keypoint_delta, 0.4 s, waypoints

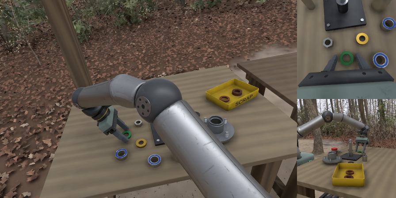R -165 523 570, 50 87 4, 8 0 -100, 59. Base. Camera 539, -7 54 84, 99 13 0

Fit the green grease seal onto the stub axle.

R500500500503500467497500533 B500500500
